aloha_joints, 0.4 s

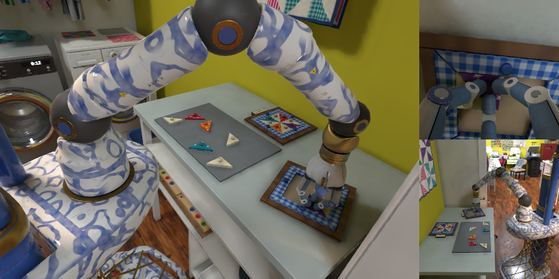R joints 70 49 20 84 -20 51 -107, 355 -450 30, -1 0 -100, 44 90 0, 9, tips 0 -12 146, 12 6 146, -11 6 146. Torso joints 505. Base. Camera -168 -445 520, 70 43 -57, 55 -83 4
[1.218, 0.855, 0.355, 1.465, -0.354, 0.889, -1.868, 0.07, 0.000, -0.012, 0.146, 0.012, 0.006, 0.146, -0.011, 0.006, 0.146, 0.505, 0.000, 0.000, 0.000]

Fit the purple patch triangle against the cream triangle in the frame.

[1.219, 0.856, 0.356, 1.464, -0.353, 0.890, -1.869, 0.13, 0.000, -0.017, 0.146, 0.015, 0.008, 0.146, -0.014, 0.007, 0.146, 0.505, 0.000, 0.000, 0.000]
